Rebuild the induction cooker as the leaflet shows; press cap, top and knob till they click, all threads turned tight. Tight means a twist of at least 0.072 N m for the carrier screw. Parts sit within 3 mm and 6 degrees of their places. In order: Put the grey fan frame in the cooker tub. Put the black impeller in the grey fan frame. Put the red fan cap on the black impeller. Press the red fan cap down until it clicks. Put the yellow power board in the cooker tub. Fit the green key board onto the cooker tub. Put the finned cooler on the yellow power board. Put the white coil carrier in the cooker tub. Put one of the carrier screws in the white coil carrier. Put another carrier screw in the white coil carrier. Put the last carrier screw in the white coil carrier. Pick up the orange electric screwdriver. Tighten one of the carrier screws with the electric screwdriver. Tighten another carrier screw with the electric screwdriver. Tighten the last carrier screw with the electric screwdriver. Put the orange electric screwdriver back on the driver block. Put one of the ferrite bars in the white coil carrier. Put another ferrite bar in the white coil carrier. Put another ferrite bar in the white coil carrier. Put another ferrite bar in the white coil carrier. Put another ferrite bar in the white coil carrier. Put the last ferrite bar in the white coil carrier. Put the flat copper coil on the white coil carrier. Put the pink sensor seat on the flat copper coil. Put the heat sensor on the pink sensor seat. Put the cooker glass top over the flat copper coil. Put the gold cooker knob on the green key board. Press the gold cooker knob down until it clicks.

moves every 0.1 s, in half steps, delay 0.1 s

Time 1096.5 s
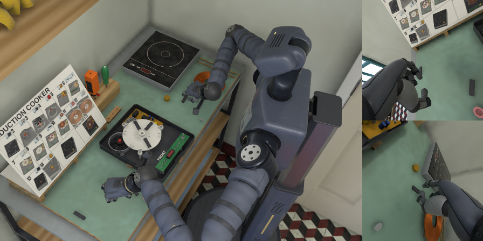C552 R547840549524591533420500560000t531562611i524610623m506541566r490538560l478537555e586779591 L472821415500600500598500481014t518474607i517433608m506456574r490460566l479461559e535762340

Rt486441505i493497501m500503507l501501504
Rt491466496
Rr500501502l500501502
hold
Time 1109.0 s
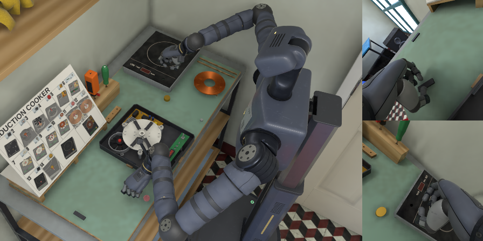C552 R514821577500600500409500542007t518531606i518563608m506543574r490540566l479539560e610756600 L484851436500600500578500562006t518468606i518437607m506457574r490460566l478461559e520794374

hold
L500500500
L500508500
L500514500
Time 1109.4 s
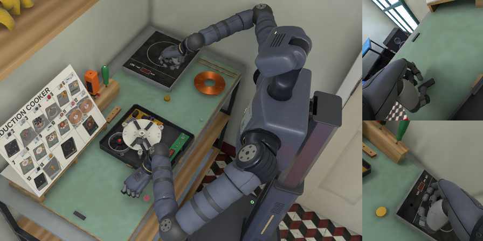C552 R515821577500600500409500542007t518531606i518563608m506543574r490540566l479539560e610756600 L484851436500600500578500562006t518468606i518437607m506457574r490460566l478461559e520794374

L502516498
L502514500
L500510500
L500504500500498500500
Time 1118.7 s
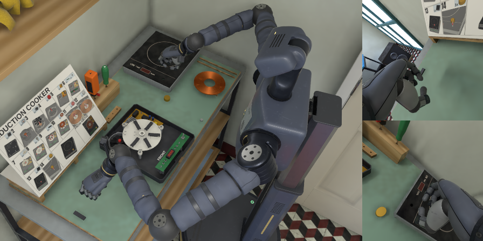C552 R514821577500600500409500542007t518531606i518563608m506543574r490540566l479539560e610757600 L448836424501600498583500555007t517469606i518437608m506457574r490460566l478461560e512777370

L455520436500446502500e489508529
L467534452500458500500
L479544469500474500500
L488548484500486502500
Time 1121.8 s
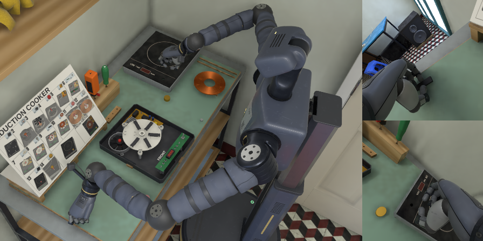C552 R515821577500600500409500542007t518531606i518563608m506543574r490540566l479539560e610757600 L436854408500600500550500587002t518466606i518441608m507457567r491460560l479461554e510785381

L500490500
L500466502
L503440508500508500500m500499498r499499498l500499499
L510424519500518500500e495466471
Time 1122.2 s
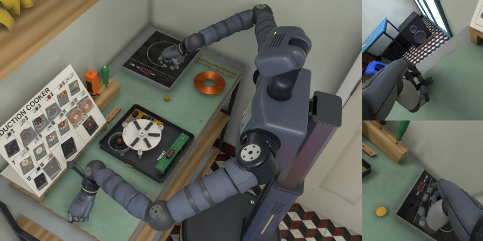C552 R514821577500600500409500542007t518531606i518563608m506543574r490540566l479539560e610757600 L436850408500600500550500586002t517466606i518441608m507457565r491459557l479460552e510784380

L518428538500532500500e498466470
L527446562498552500500m500499499r500498499l500499499e501476474
L533472576496564498500e504486480
L535488581496568498500
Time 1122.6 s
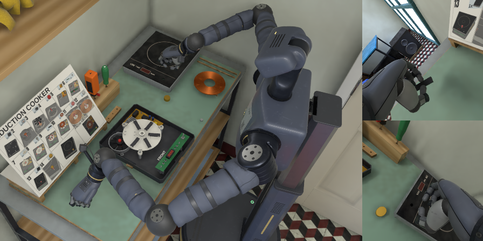C552 R515821577500600500409500542007t518531606i518563608m506543574r490540566l479539560e610757600 L441837418500600499574501568003t517466606i518441608m507455563r490457556l478459551e510778374

L535496581498568498500
L535500581498568498500
L535500581498568498500
L537500581498570500500e496490500
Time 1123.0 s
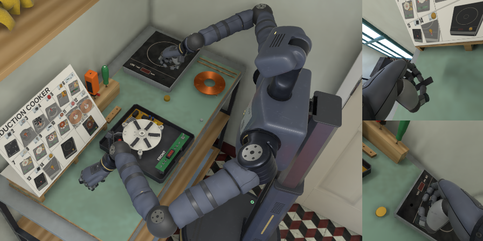C552 R515821577500600500409500542007t518531606i518563608m506543574r490540566l479539560e610756600 L447836434500600496595501530003t517466606i518441608m507455563r490457556l478459551e510777372

L537498581500570500500
L535498581500568500500
L535498583500568500500
L535500581498568500500
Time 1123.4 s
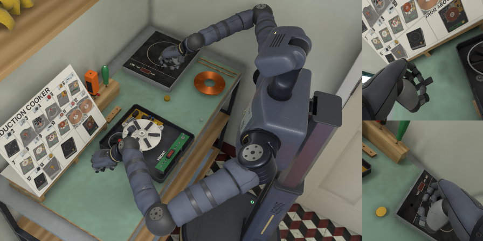C552 R515821577500600500409500542007t518531606i518563608m506543574r490540566l479539560e610757600 L455836453498600495596501473003t517466606i518441608m507455563r490457556l478459551e509775373

L537500581498568500500
L537498581500568502500e483486528
L535498581500568502500
L535498579500568502500
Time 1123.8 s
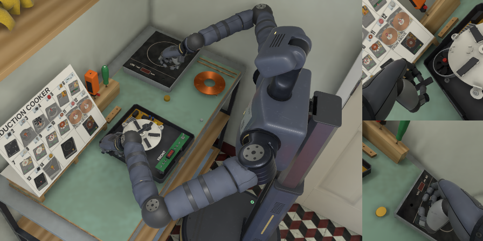C552 R515821577500600500409500542007t518531606i518563608m506543574r490540566l479539560e610757600 L463836471494600495571501429003t517466606i518441608m507455563r490457556l478459551e506774379

L535500579500568502500
L535498581500570502500
L535500579500568502500
L532502572500562502500
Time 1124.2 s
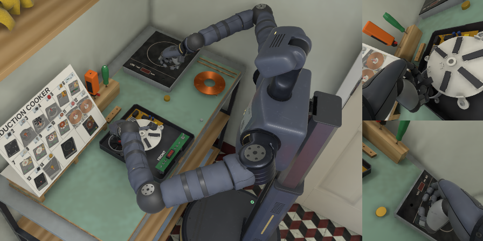C552 R515821577500600500409500542007t518531606i518563608m506543574r490540566l479539560e610757600 L469836486491600497534500406003t517466606i518441608m507455563r490457556l478459551e502771389

L526514555500548502500
L514526532500528500500
L507528511500512500500
L502514500
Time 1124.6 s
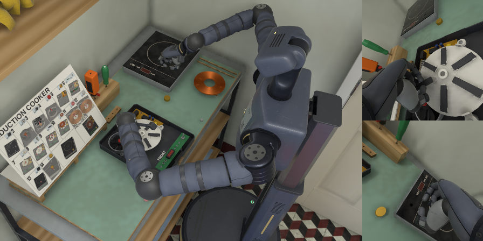C552 R515821578500600500409500542007t518531606i518563608m506543574r490540566l479539560e610757600 L475839498490600500498499400003t517466606i518441608m507455563r490457556l478459551e500773400

hold
L502500500500500500500
hold
L500500502500504500500
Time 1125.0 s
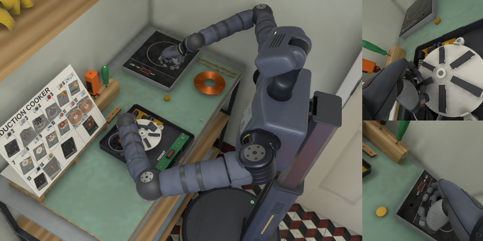C552 R515821577500600500409500542007t518531606i518563608m506543574r490540566l479539560e610757600 L475840498490599500497500400003t517466606i518441608m507455563r490457556l478459551e501774401

L498502502500508500500
L498504502500508500500
L500506500
L500506500
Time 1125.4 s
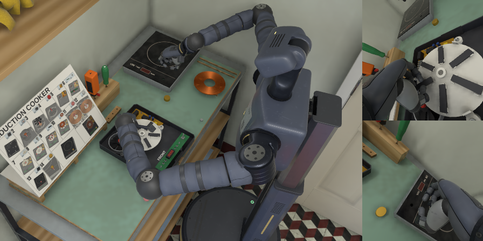C552 R515821577500600500409500542007t518531606i518563608m506543574r490540566l479539560e610757600 L475841499490599500493500400003t517466606i518441608m507455563r490457556l478459551e501775402

L500504500
L502502498
L506500499
L506502499
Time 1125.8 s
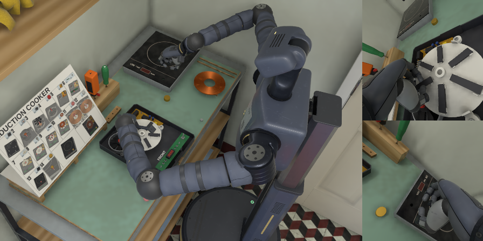C552 R515821577500600500409500542007t518531606i518563608m506543574r490540566l479539560e610757600 L475842499490599500493500400003t517466606i518441608m507455563r490457556l478459551e501775402

L504506500
L504510498t501497499i501504498
L502508496t501500500i500501500
L503506492t500502500i500498500
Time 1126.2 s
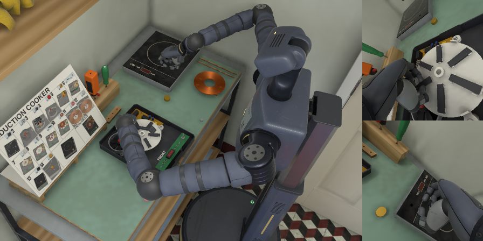C552 R514821577500600500409500542007t518531606i518563608m506543574r490540566l479539560e610757600 L475843499489599501493500400003t517466606i518441608m507455563r490457556l478459551e501776402

L501506490t500503500i499497500
L501502490e499494494
L499500492t500501500i500499500
L500500498
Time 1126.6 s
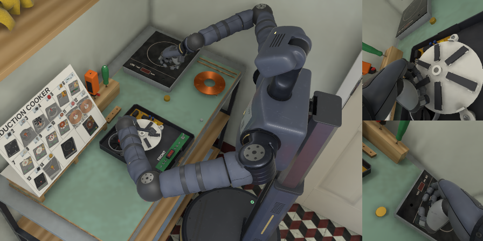C552 R515821577500600500409500542007t518531606i518563608m506543574r490540566l479539560e610756600 L475843497490599500493500400007t517469606i518437608m507455563r490457556l478459551e501776401

L500502504
L499500508
L499500508
hold
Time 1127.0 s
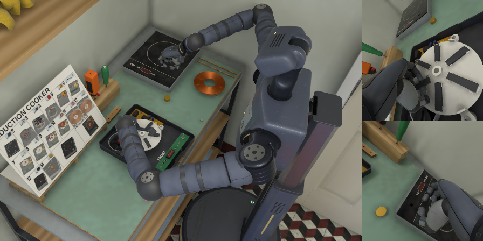C552 R515821577500600500409500542007t518531606i518563608m506543574r490540566l479539560e610756600 L475843498490599500493500400007t517468606i518438608m507455563r490457556l478459551e501775401

hold
L500498500
hold
hold
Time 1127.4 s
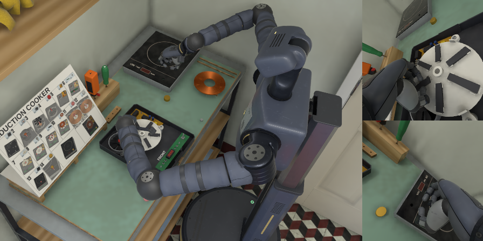C552 R515821577500600500409500542007t518531606i518563608m506543574r490540566l479539560e610756600 L475843498490599500493500400007t517469606i518438608m507455563r490457556l478459551e501775402

L500500500i500499500m500500501
L500492500r500501501l500500501
L500474498500498500500m500501505r500502504l500501503
L499466494500486498500m500502507r500501503
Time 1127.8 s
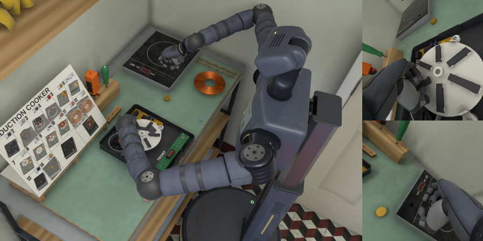C552 R515821577500600500409500542007t518531606i518563608m506543574r490540566l479539560e610756600 L475842498490599500493500400007t517469606i518437608m506455564r490457556l478459551e501775402

L498470486502470498500m500501507r500502506l501502505
L496480479502456496500t501500500m500500506r500501504l500500503
L495488473502446496500r500500504l500500503
L495494471503440494500r500500502
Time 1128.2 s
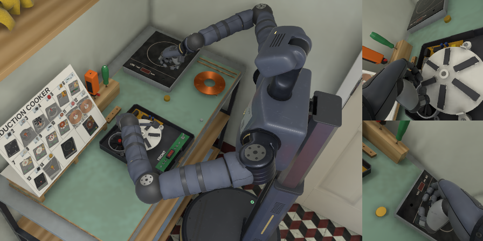C552 R515821577500600500409500542007t518531606i518563608m506543574r490540566l479539560e610756600 L474836495492600499518501402007t517469606i518437608m507457573r490459562l478460556e501771397

L495494471503438494500r500500502l500500502
L493494471503438494500m500500501r500500502
L493496471503438494500r500500502l501500501e508516487
L494496469502438496500l501501501e507514493
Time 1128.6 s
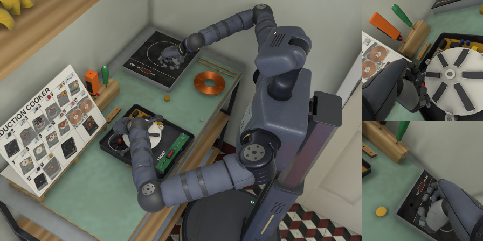C552 R515821577500600500409500542007t518531606i518563608m506543574r490540566l479539560e610756600 L473835488496600499559501419007t518469606i518437608m507456574r490459565l478460558e503774391

L493494471502440496500e506514499
L495494475502448496500
L498498484500462496500
L499500490500478498500
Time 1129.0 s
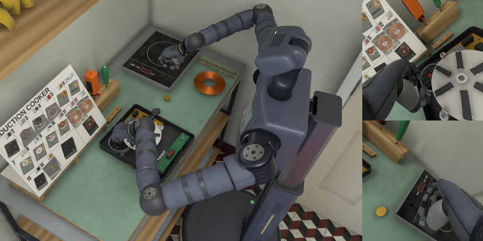C552 R515821577500600500409500542007t518531606i518563608m506543574r490540566l479539560e610756600 L472834483499600500586501449007t518469606i518437608m507456574r490459566l479461559e504777390

L500500496500490498500
hold
hold
hold
L501500508500516500500
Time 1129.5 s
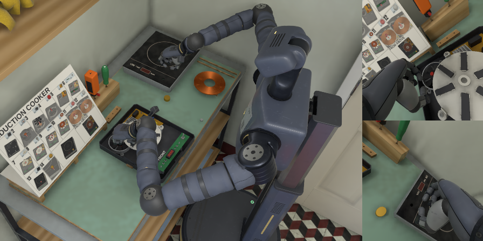C552 R515821577500600500409500542007t518531606i518563608m506543574r490540566l479539560e610756600 L472834482500600500590500455007t518469606i518437608m507456574r490459566l479461559e504778390

L502502516500532500500
L501506522500548500500
L503508529500560500500
L504508531500566500500e489476507
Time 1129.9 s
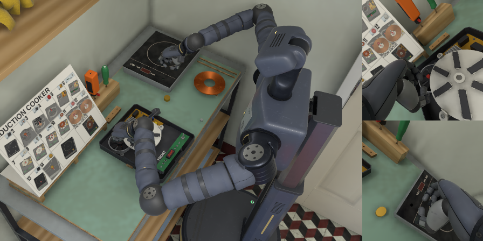C552 R515821577500600500409500542007t518531606i518563608m506543574r490540566l479539560e610756600 L473835485501600500578499438007t518469606i518437608m507456574r490459566l479461559e504777390

L506508533500568500500e486472516
L504506533502568500500
L504506533502568500500
L504506531502566500500
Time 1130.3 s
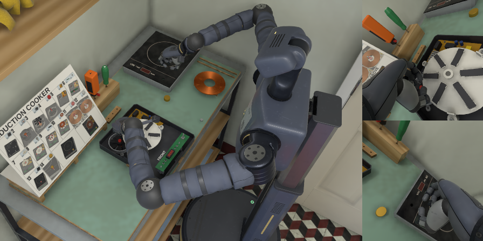C552 R515821577500600500409500542007t518531606i518563608m506543574r490540566l479539560e610757600 L474837492500600499539499408007t518469606i518437608m507456574r490459566l479461559e501772394

L505508529502562500500
L504516521500546500500
L503520512500528500500
L502514504
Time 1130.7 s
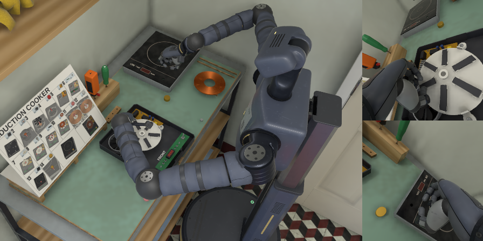C552 R515821577500600500409500542007t518531606i518563608m506543574r490540566l479539560e610757600 L474839498500600499498499400007t518469606i518437608m507456574r490459566l479461559e501774402

hold
L500500498500500500500
hold
L500500500
hold
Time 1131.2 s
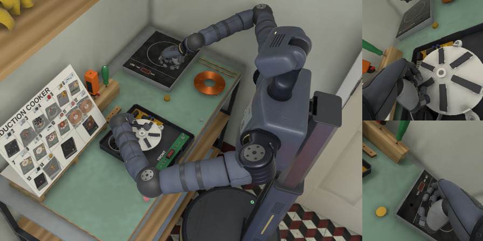C552 R515821577500600500409500542007t518531606i518563608m506543574r490540566l479539560e610757600 L475841498500600499492499400007t518469606i518437608m507456574r490459566l479461559e501776404

L500504500
L502510500502502500500
L504514500
L504512502
L502508500
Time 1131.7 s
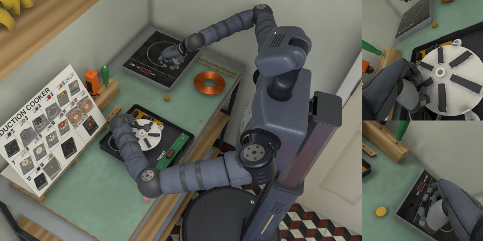C552 R515821577500600500409500542007t518531606i518563608m506543574r490540566l479539560e610757600 L475842498500600500492500400007t518469606i518437608m507456574r490459566l479461559e502777404

hold
hold
Lt500496500i500504500
Lt500495500i501505500
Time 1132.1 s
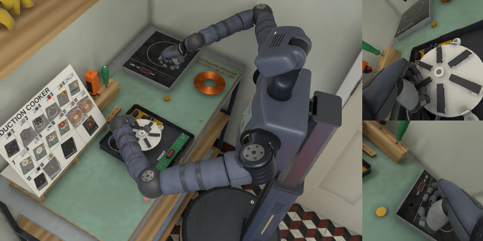C552 R515821577500600500409500542007t518531606i518563608m506543574r490540566l479539560e610757600 L475843499500600500492500400007t518469606i518437608m507456574r490459566l479461559e502778404

Li501505500
Lt500502500i500501499
L500500500t500499499i500503498m500500499r500500499l500500499
Lt500496497i500505497m500500497r500500497l500500497
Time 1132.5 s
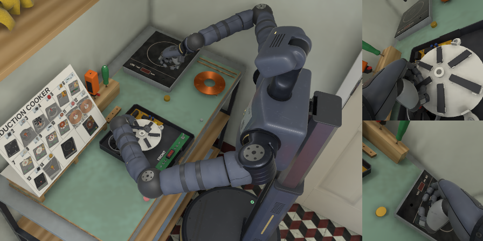C552 R515821577500600500409500542007t518531606i518563608m506543574r490540566l479539560e610757600 L475843499500600500492500400003t518466607i518440608m507456574r490459566l479461559e502777404

Lt501494497i501505497l501500497
Li501506498m500500497r500500497
Lt500495498m500500497r500500497l501499498
Lm500500497l500500498
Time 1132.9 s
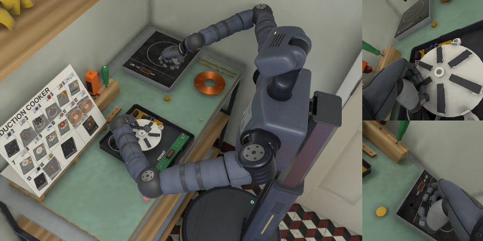C552 R515821577500600500409500542007t518531606i518563608m506543574r490540566l479539560e610757600 L475843499500600500492500400001t518465605i518441607m507456571r490459563l479461556e502777404

Lt500495498m500500497r500500497l500500498
L500500500500500502500m500500497l500500498
L500496500499498508500i501506497m500500497r500500497l500499498
L500490498501496512500
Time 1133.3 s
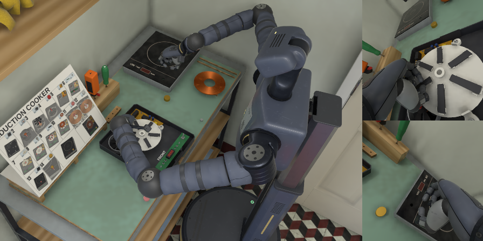C552 R515821577500600500409500542007t518531606i518563608m506543574r490540566l479539560e610757600 L475843499500600500492500400001t518465605i518442608m507456567r490460560l479460554e502777404

L500486500501496512500m500500497r499499498l500499498
L500486500501496512500
hold
L500496500t500496499m500499499r500499499l500499499
